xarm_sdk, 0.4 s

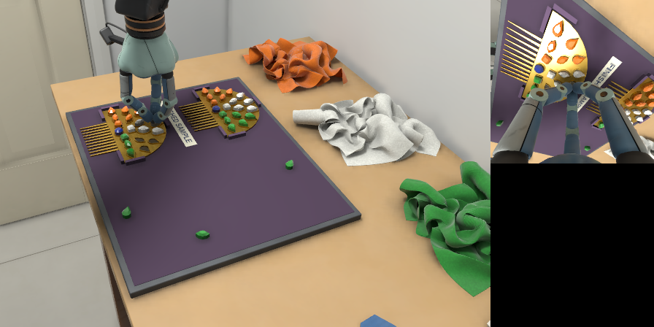R 469 330 843, -1 0 -100, 100 -1 -1, 2, tips 0 -9 147, 8 5 147, -8 5 147. Base. Camera 278 -388 1335, 36 69 -63, 90 -43 3
arm.set_servo_cartesian([469.2, 330.1, 843.3, -179.7, -0.1, 89.7])
arm.set_gripper_position(12)
arm.move_thumb(0.0, -8.6, 147.0)
arm.move_index(7.9, 4.6, 147.1)
arm.move_middle(-7.9, 4.7, 147.4)
base.move(0.0, 0.0, 0.0)

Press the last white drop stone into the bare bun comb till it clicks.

arm.set_servo_cartesian([469.1, 330.1, 837.1, -179.7, -0.1, 89.7])
arm.set_gripper_position(19)
arm.move_thumb(0.0, -10.0, 145.9)
arm.move_index(7.9, 5.1, 146.9)
arm.move_middle(-8.1, 5.3, 147.2)
